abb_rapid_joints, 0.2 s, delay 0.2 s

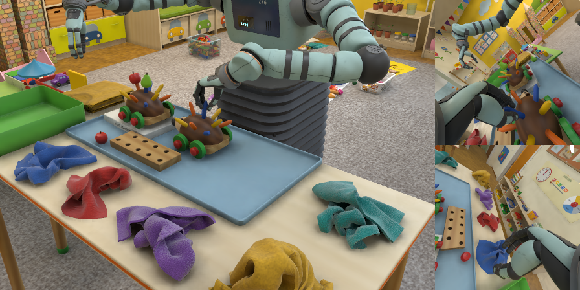R joints 77 56 -37 79 108 -90 22, 639 -215 266, -1 0 -100, 77 64 0, 32, tips 13 17 105, 20 61 105, 5 62 106. L joints 56 63 -47 112 110 -54 -11, 473 102 136, 2 -24 -97, -27 94 -23, 6, tips 13 -31 105, 20 -48 105, 5 -49 106. Torso joints 192. Base. Camera 1284 852 609, -66 -58 -47, -65 76 -1
T_ROB_R: MoveAbsJ [77.0,56.0,-36.6,79.1,107.7,-90.4,21.6], vmax, fine, tool0;
T_ROB_R: g_MoveTo 31.7;
T_ROB_R: Set_thumb [12.7,17.2,104.7];
T_ROB_R: Set_index [20.1,61.5,105.2];
T_ROB_R: Set_middle [5.1,61.5,105.8];
T_ROB_L: MoveAbsJ [56.0,62.5,-47.4,112.3,109.8,-54.0,-11.0], vmax, fine, tool0;
T_ROB_L: g_MoveTo 5.5;
T_ROB_L: Set_thumb [13.3,-30.5,104.7];
T_ROB_L: Set_index [19.5,-48.4,104.7];
T_ROB_L: Set_middle [5.5,-48.9,105.6];
Set_torso [192.0];
Set_base [0.0,0.0,0.0];

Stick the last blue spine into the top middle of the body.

T_ROB_R: Set_thumb [12.9,17.3,104.7];
T_ROB_R: Set_index [20.1,60.8,105.1];
T_ROB_R: Set_middle [5.1,61.6,105.7];
T_ROB_L: MoveAbsJ [54.9,61.0,-48.2,111.5,107.8,-53.0,-11.7], vmax, fine, tool0;
T_ROB_L: g_MoveTo 0.0;
T_ROB_L: Set_thumb [12.7,-35.7,103.0];
T_ROB_L: Set_index [19.7,-47.2,104.9];
T_ROB_L: Set_middle [5.1,-45.4,104.5];
Set_base [0.0,-0.2,0.0];
